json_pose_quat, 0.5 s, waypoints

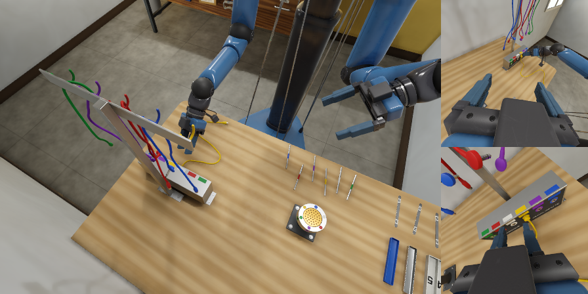R 631 -142 142, 74 10 -67, -16 -94 -32, 36. L 439 237 394, 55 -66 -50, -77 -64 0, 94. Base. Camera 858 198 831, -39 -30 -87, -57 82 -3
{"right": {"position": [0.631, -0.142, 0.142], "rotation": [0.116, -0.902, 0.138, -0.392], "gripper": 0.036}, "left": {"position": [0.439, 0.237, 0.394], "rotation": [0.212, 0.785, -0.366, 0.452], "gripper": 0.094}, "base": [0.000, 0.000, 0.000]}

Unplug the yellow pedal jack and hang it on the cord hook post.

{"right": {"position": [0.636, -0.165, 0.072], "rotation": [0.024, -0.923, -0.041, -0.382]}}
